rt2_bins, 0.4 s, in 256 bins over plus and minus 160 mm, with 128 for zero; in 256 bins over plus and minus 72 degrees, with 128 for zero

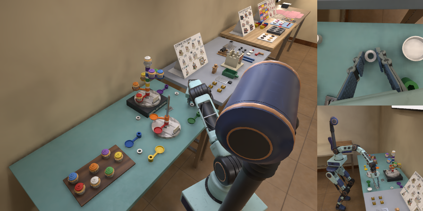R 703 -374 27, 28 -34 -90, -78 -63 -1, 31. Base. Camera -187 472 996, 65 -40 -64, -49 -87 4

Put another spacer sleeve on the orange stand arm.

0 128 128 135 128 128 128 255 128 128 128
